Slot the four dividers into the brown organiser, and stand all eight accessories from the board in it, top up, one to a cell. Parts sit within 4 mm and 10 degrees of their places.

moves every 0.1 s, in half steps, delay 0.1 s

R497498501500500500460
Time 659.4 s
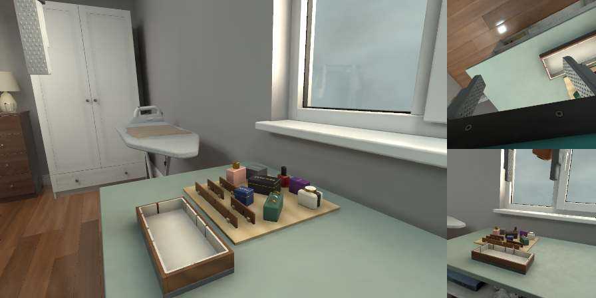C513 R451495303500600500474500597110

R501500504501498498460
R503504510501494496460
R507508517502486494460
R510512527503480492460
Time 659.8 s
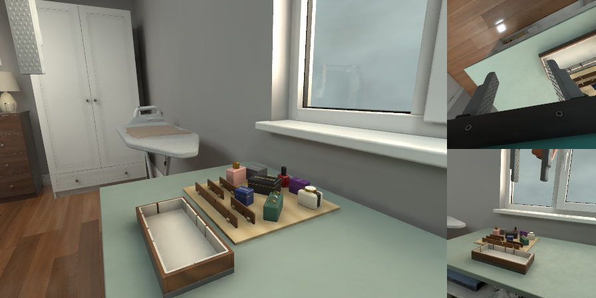C513 R452495304501600500472500596058

R515518537504474489479
R521522548505468485500
R525526555506462483500
R527530561508458484500
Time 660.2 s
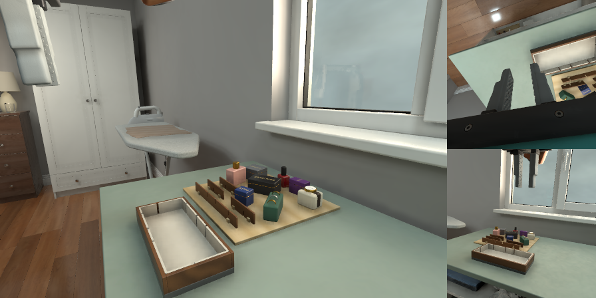C513 R455499310507600503458500591026

R529532563510456482500
R530534566512456483500
R529534568514456484500
R529534569514456484500
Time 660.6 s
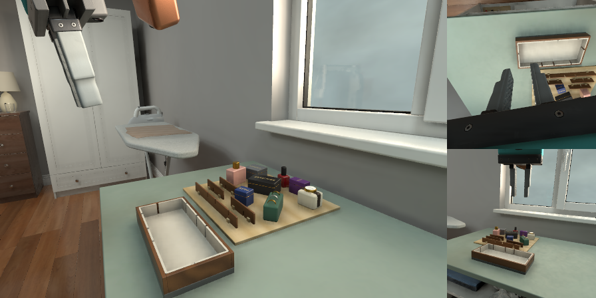C513 R460505320514598512437500577026

R530536572515456486500
R530536572515458486500
R529538574517458487500
R528540576517456489500
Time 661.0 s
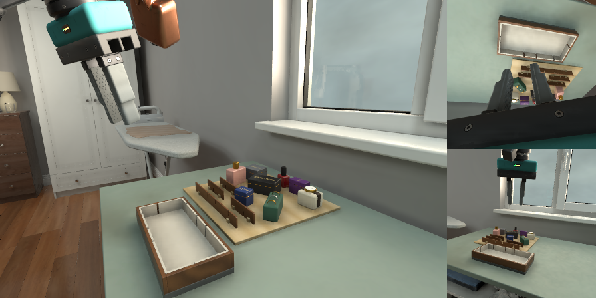C513 R464511332517596524419500559026

R530540576519456490500
R530540578518456491500
R529542580520456492500
R528544582520456492500
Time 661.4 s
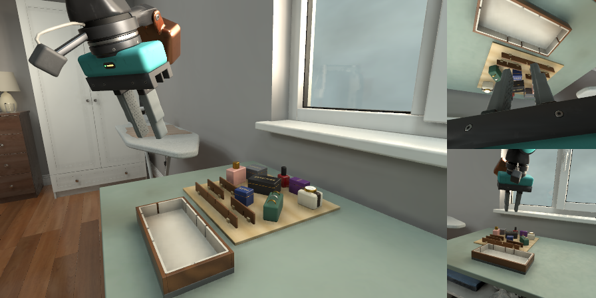C513 R469518345515592537407500537026

R528546582521456495500
R530546583520456497500
R530548585520456497500
R530550585522456499500
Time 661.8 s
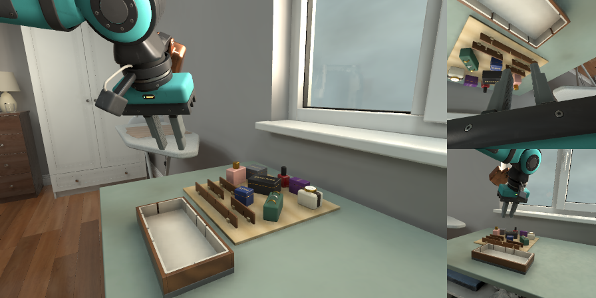C513 R474526359506587550401500512026

R529554587522458499500
R530558589521458501500
R531562592520456503500
R531566592520456503500
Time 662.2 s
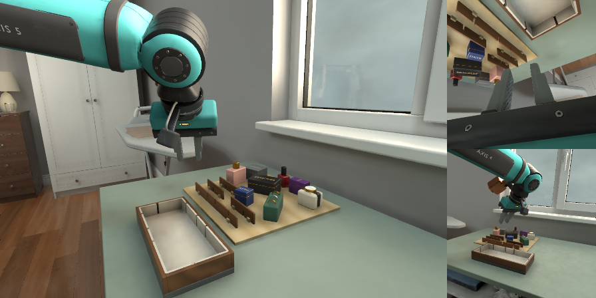C513 R479535373493580559401500488026

R531574592520456505500
R530582589520460505500
R527582580517464506500
R524582566513472505500
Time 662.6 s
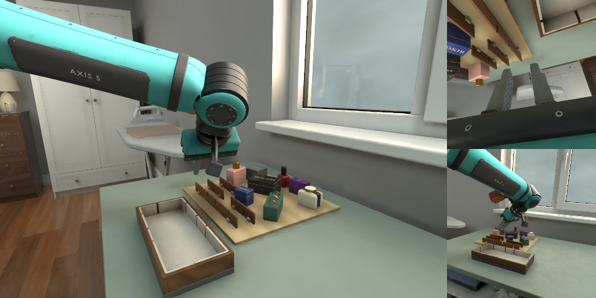C513 R484548388476573564407500464026

R516572546509480503500
R509560529506488502500
R502540513
hold
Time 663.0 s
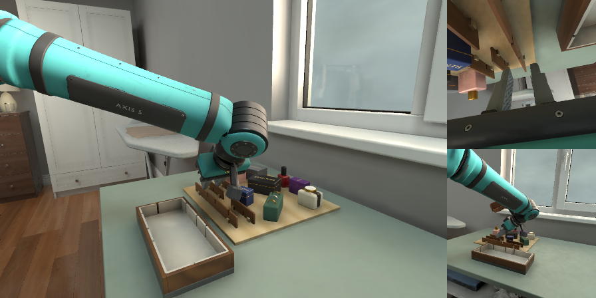C513 R487560396466569564412500453026

R497506501
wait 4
R498496499
R498494499
hold
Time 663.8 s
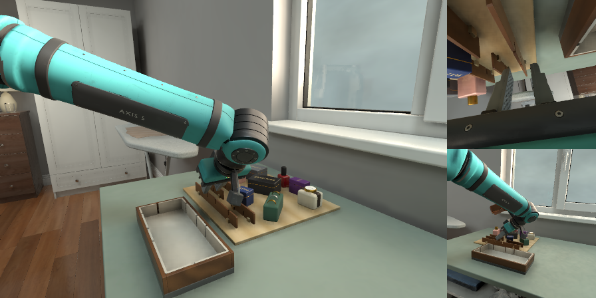C513 R487562396466569564412500453026

hold
hold
R498500499
R499506504
R498516506
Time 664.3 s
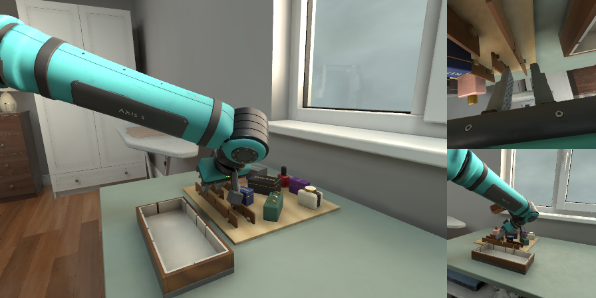C513 R487562396466569564412500453026

R500520506
R499522504
R497518501
R498514499
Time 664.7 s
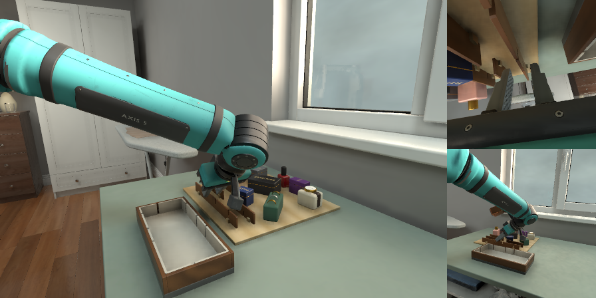C513 R487565397466569564412500453026

R498508499
hold
hold
R498498499500500500474
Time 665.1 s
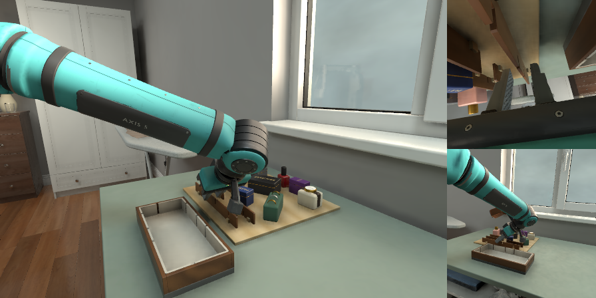C513 R487567397466569564412500453026

hold
hold
hold
R498494499
R498478499
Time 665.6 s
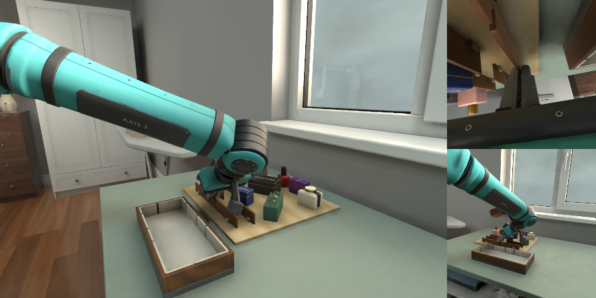C513 R487567397466569564412500453003

R498458499500504500500
R497444497500514500500
R496442492500526500500
R496448488501538498500
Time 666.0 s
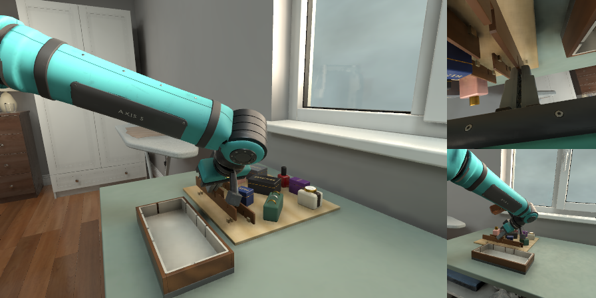C513 R487561397468569565410500457003

R495456485499546497500
R495464483499550497500
R495470483498550499500
R495476483500550500500
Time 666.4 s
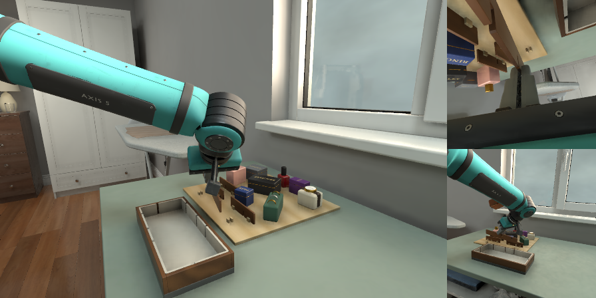C513 R487554395486569571402500481003

R495478483500550500500
R493480483501550498500
R494482481499550497500
R494482481499550497500
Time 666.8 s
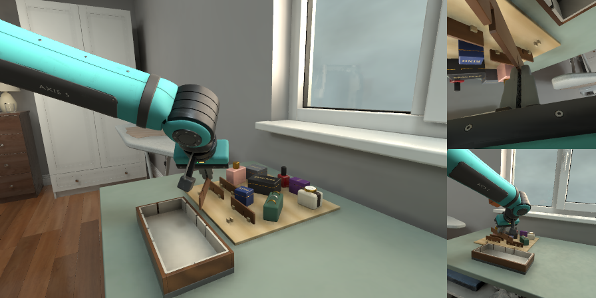C513 R486551392506569572400500509003

R495484479500550500500
R495486479500550500500
R495486479500550500500
R493488478498550499500
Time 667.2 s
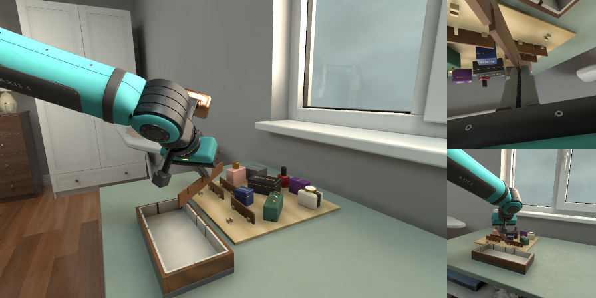C513 R486549389526570567407500537003

R493488476498550499500
R493488476498550499500
R493490476500550500500
R492490476501550498500
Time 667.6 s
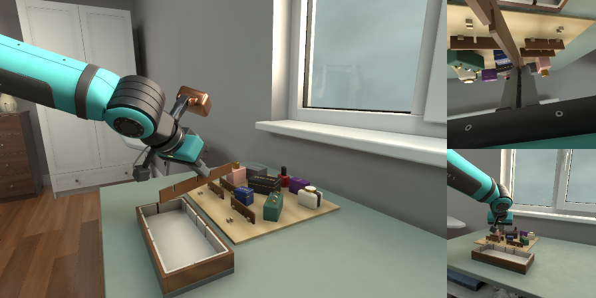C513 R485547385544570556421500561003

R492492476501550498500
R490492475499550497500
R490494475498550499500
R490494475498550499500
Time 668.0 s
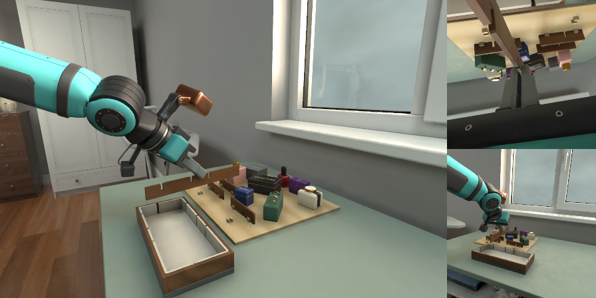C513 R484547381558570542442500581003

R490494475500550500500
R490496475500550500500
R490494473500552500500
R488496473500552500500
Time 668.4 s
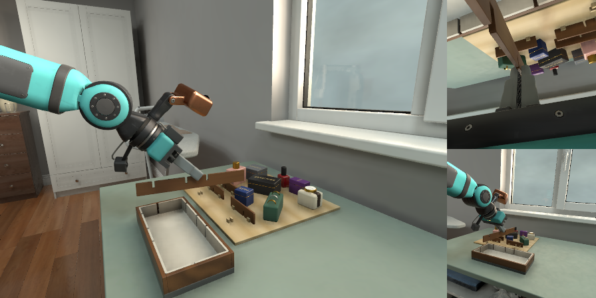C513 R482546377567570524467500594003

R488496473500552500500
R487498472500552500500
R487498472500550500500
R487498472500550500500
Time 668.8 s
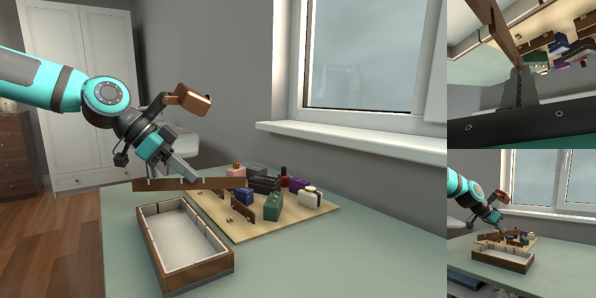C513 R481546373571571504495500600003

R485500471500550500500
R485500471500552500500
R484502473498552499500
R484502473498552499500
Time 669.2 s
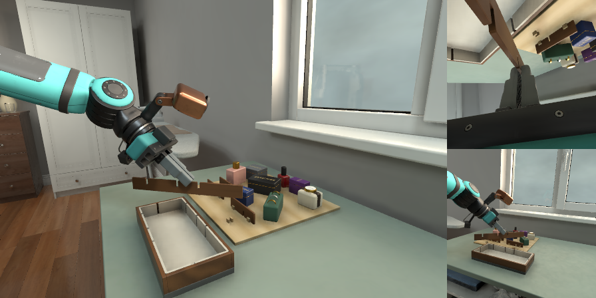C513 R479547368569571484524499597003

R481504474500550500500
R481506474499550502500
R480508474499550502500
R481508474499550502500
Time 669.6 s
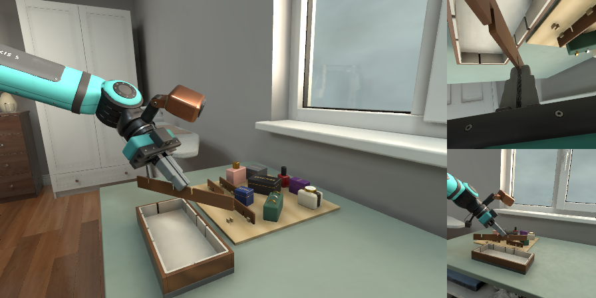C513 R476548364561571465550499586003

R479512476500550500500
R479514476500550500500
R479518476500550500500
R480520478499546502500
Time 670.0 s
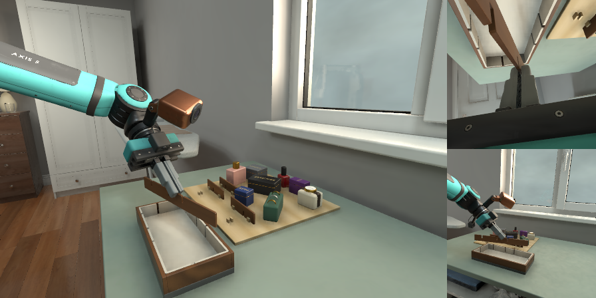C513 R473550360549571449572499569003

R483526481499542502500
R486530485499532502500
R489532488500522500500
R493522491500512500500
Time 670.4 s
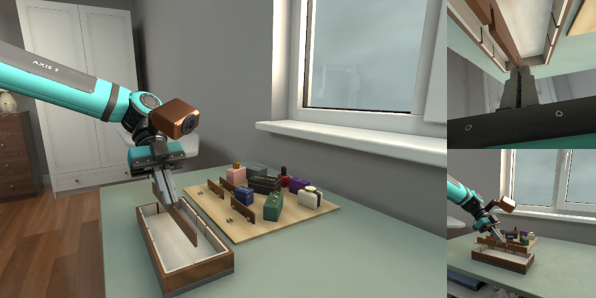C513 R471555357536571440586500551003

R495512496
hold
hold
hold
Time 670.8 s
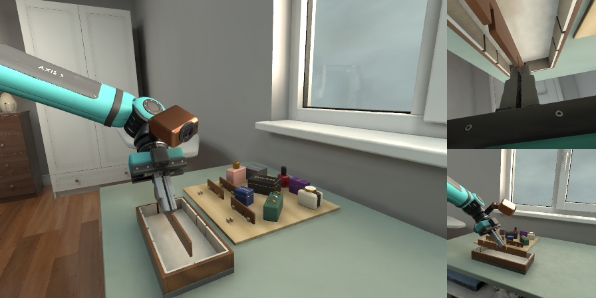C513 R470557356534571438588500548003

hold
R500488494500502500500
R503482491
R505488487502502501500
R505500487502502501500
R503506491
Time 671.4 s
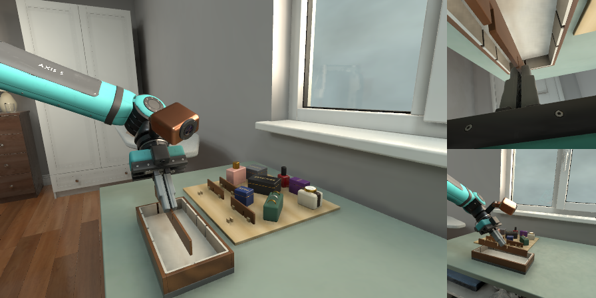C513 R471556355533571438588500547003

hold
hold
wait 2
R499500497
R499504497
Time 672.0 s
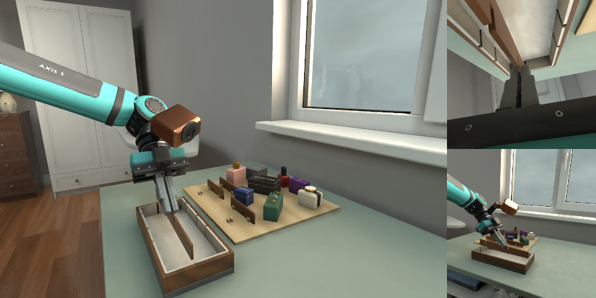C513 R471557354532572438589500546003

R499510497
R499512497
hold
R499504496
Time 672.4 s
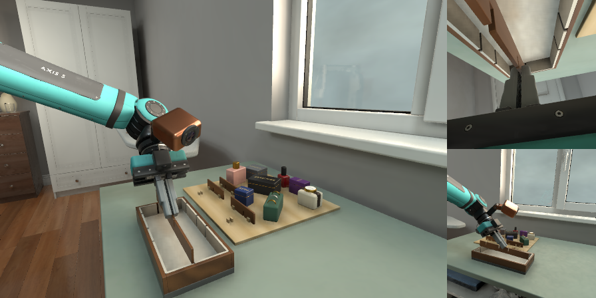C513 R471559354532572438589500546003

R499504497496500499500
R499506497495500496500
R498510499
R498510499
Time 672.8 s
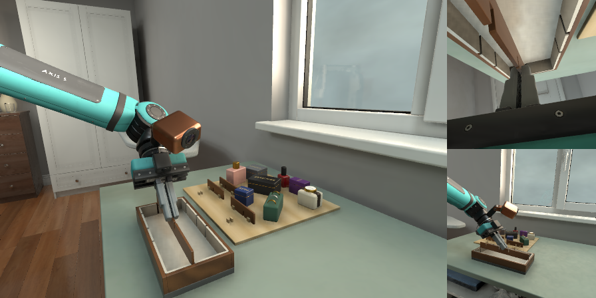C513 R471560354533570437589500546003

R498512499498500499500
R498514499
R498514499
R498512499
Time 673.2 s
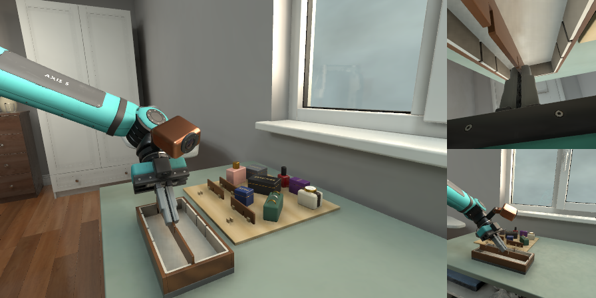C513 R471562354533569436589500546003

R498512499
R498512499
R498514499
R498512499
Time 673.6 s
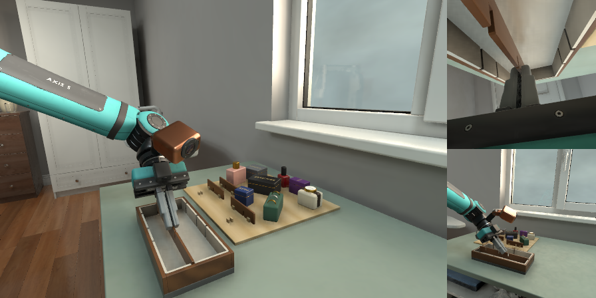C513 R471565354533569436589500546003

hold
hold
hold
R498500499502500501512
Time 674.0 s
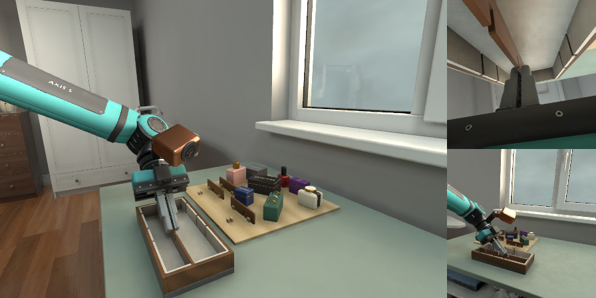C513 R471566354534569436589500546003

hold
hold
R498484499
R499464502
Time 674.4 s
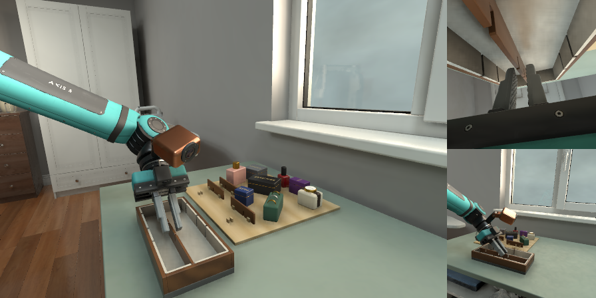C513 R471566354534569436589500546015

R506444519502500501500
R515432541
R527434573502500501500
R535444599504500501511
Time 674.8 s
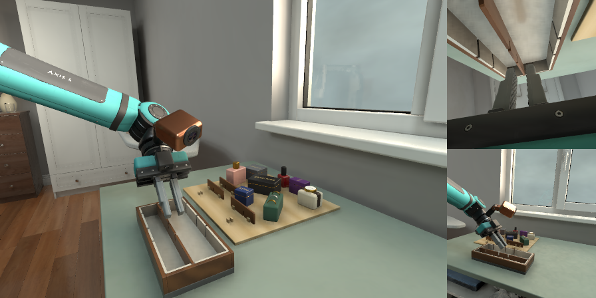C513 R472558358533570437589500546015

R541458618
R543470630504500501500
R546482633504500501500
R546494633504500501500
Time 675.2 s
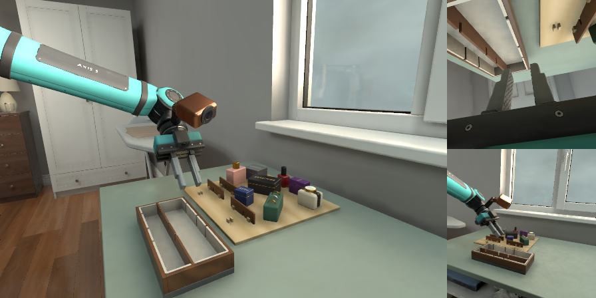C513 R479551378533571438589500546026

R546506633504500501500
R545516630504500501500
R541528618
R536540602504498501500
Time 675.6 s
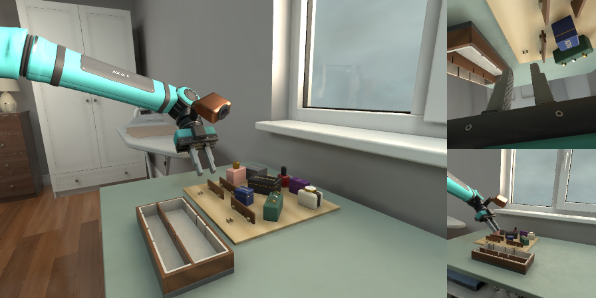C513 R486552400532573439589500546026

R525546573
R516546546
R507534522
hold
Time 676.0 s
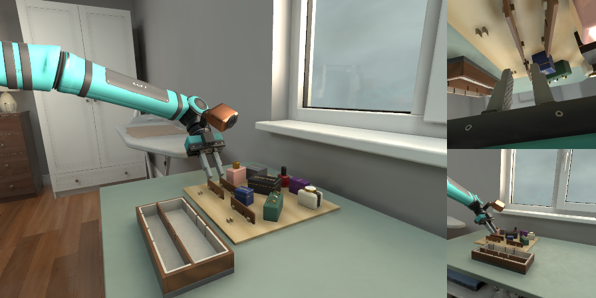C513 R490560412532573440588500547026

hold
R499498497
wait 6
R499508496
R499520496500502500500
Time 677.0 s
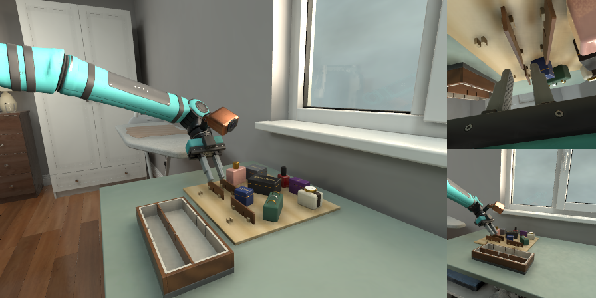C513 R491562413532573440588500547026

R499528496
R499526497
R499520497
R499516497
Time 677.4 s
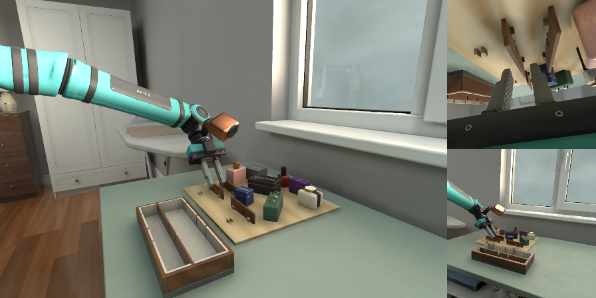C513 R491566413531573440589500546026

R499510497
hold
hold
R499496497500500500474
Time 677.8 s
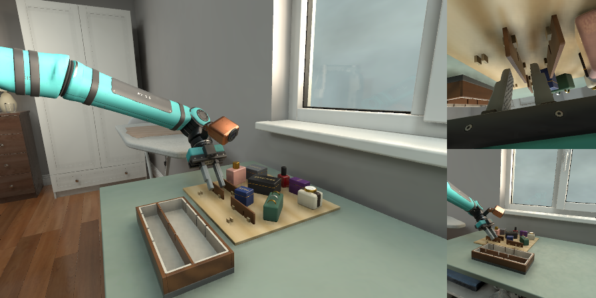C513 R491568413531573440589500546026

hold
hold
hold
R499494497
R497478497502498501500
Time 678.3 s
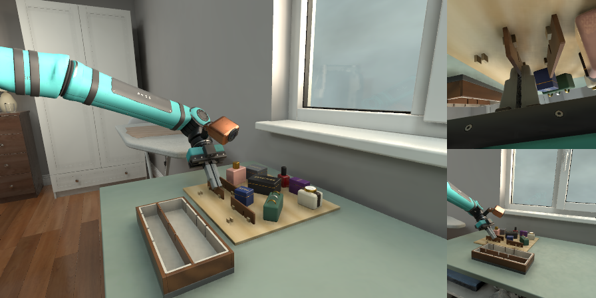C513 R491568413531573440589500546003

R496460492502494501500
R495446479502486501500
R494444464502474501500
R491450446502464501500
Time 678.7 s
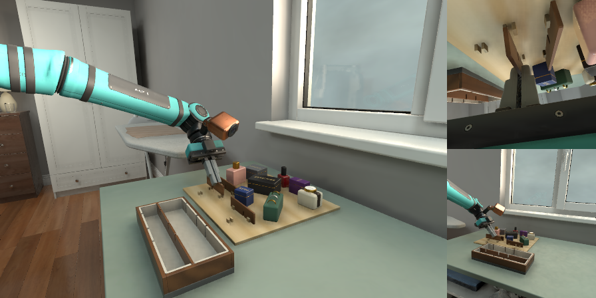C513 R491564412533574441587500549003

R490458437503456499500
R488466432503452499500
R488472432502450501500
R488478432502450501500
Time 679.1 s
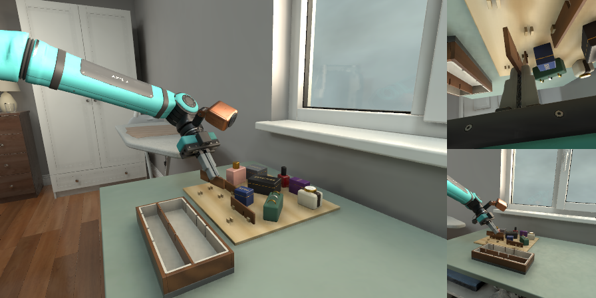C513 R490557403545575450574500567003

R488482432502450501500
R486484431502450501500
R483486433502448501500
R483488433502448501500
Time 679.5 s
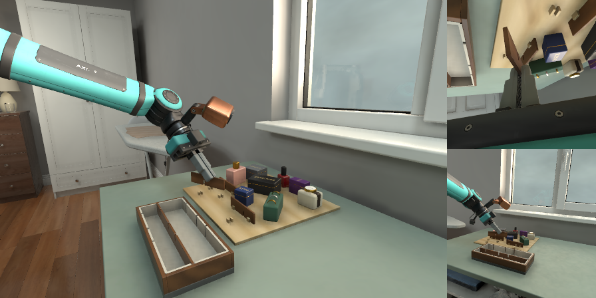C513 R488554392556575465552500585003

R483490433501450503500
R483490433501450503500
R483492433501450503500
R483494433502450501500
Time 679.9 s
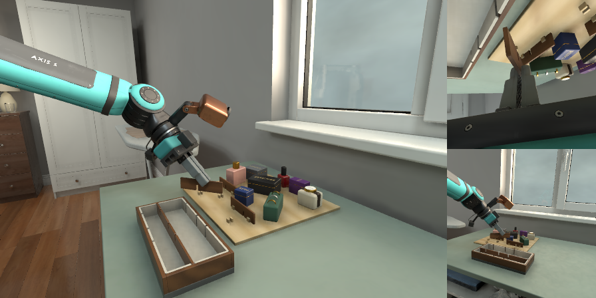C513 R486552381563576483525500597003

R483496433502450501500
R483500435502450501500
R481502434499450502500
R481504434499450502500
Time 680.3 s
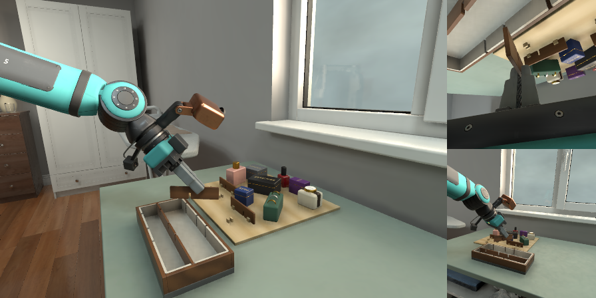C513 R484552370564577502496500600003

R480508436499452502500
R481512440499454502500
R481516447499458502500
R486520457499466502500
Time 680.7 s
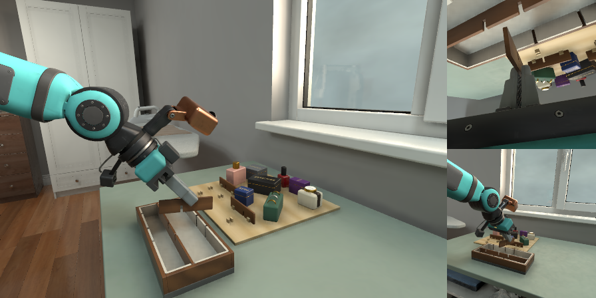C513 R481554359560578519470500595003

R488524468500476500500
R491520482500486500500
hold
hold
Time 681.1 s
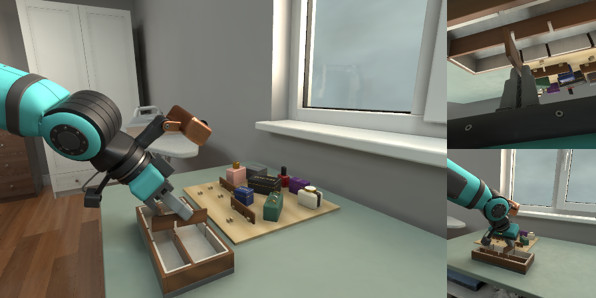C513 R479558353556578529455500589003

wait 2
R500498500
hold
R499500502
R499500502500498500500
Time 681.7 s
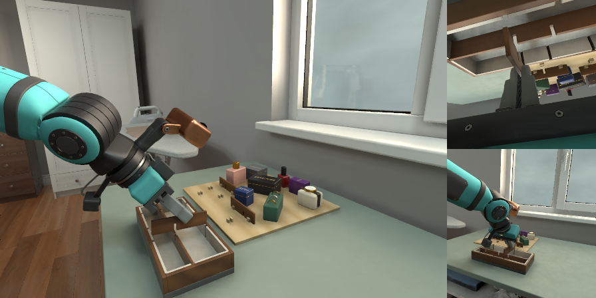C513 R479558353555578529454500589003

hold
hold
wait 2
R496498499
R496502499
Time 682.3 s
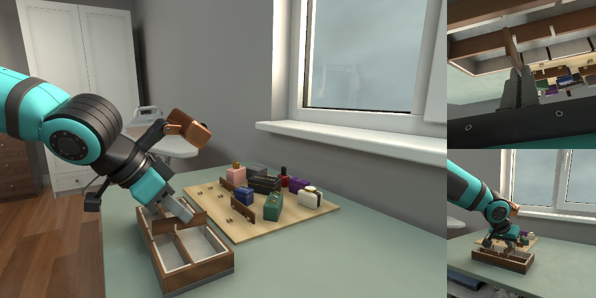C513 R479559353555578530453500588003

R496506499
R498510499
R500508500
R499506502501500498500
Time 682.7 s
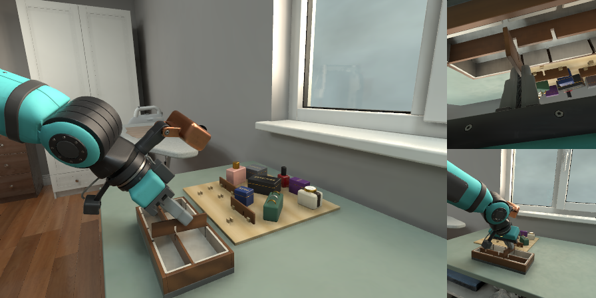C513 R479560353555578530453500588003

R499504502503500492500
R497506501505500487500
R496508499
R497510497503502492500
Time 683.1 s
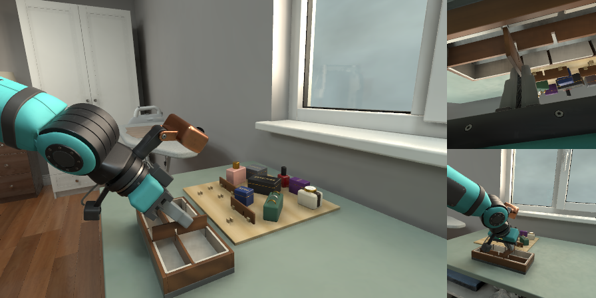C513 R479561353558575531453500588003

R497512497
R498512499
R498512499500500500500
R498514499
